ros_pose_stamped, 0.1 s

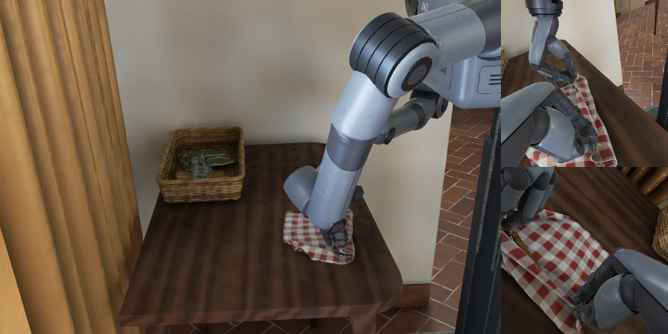R 310 -60 46, -32 0 -95, 95 -1 -32, 0, tips 16 37 123, 24 49 124, 6 48 124, -13 48 121. L 332 100 47, -34 1 -94, 9 100 -3, 0, tips 16 -37 124, 24 -51 125, 6 -48 125, -13 -48 121. Base. Camera 538 1063 648, -1 -92 -40, -100 3 -4
right_pose: {position: {x: 0.3104, y: -0.0597, z: 0.0461}, orientation: {x: -0.703, y: -0.693, z: 0.115, w: 0.115}}
right_gripper: {position: 0.0000}
right_thumb: {thumb_x: 0.0158, thumb_y: 0.0374, thumb_z: 0.1232}
right_index: {index_x: 0.0236, index_y: 0.0487, index_z: 0.1243}
right_middle: {middle_x: 0.0056, middle_y: 0.0484, middle_z: 0.1242}
right_ring: {ring_x: -0.0126, ring_y: 0.0477, ring_z: 0.1211}
left_pose: {position: {x: 0.3323, y: 0.1004, z: 0.0474}, orientation: {x: -0.046, y: -0.984, z: 0.005, w: 0.170}}
left_gripper: {position: 0.0000}
left_thumb: {thumb_x: 0.0160, thumb_y: -0.0368, thumb_z: 0.1243}
left_index: {index_x: 0.0238, index_y: -0.0505, index_z: 0.1249}
left_middle: {middle_x: 0.0056, middle_y: -0.0484, middle_z: 0.1251}
left_ring: {ring_x: -0.0126, ring_y: -0.0477, ring_z: 0.1209}
base: {forward: 0.0000, left: 0.0000, turn_left: 0.000}

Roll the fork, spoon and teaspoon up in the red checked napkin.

right_pose: {position: {x: 0.3150, y: -0.0606, z: 0.0401}, orientation: {x: -0.708, y: -0.684, z: 0.121, w: 0.127}}
right_thumb: {thumb_x: 0.0199, thumb_y: 0.0623, thumb_z: 0.1123}
right_index: {index_x: 0.0226, index_y: 0.0326, index_z: 0.1163}
right_middle: {middle_x: 0.0056, middle_y: 0.0413, middle_z: 0.1208}
right_ring: {ring_x: -0.0131, ring_y: 0.0484, ring_z: 0.1211}
left_pose: {position: {x: 0.3366, y: 0.1006, z: 0.0403}, orientation: {x: -0.052, y: -0.983, z: 0.005, w: 0.177}}
left_thumb: {thumb_x: 0.0207, thumb_y: -0.0663, thumb_z: 0.1117}
left_index: {index_x: 0.0228, index_y: -0.0338, index_z: 0.1180}
left_middle: {middle_x: 0.0056, middle_y: -0.0395, middle_z: 0.1202}
left_ring: {ring_x: -0.0131, ring_y: -0.0481, ring_z: 0.1209}
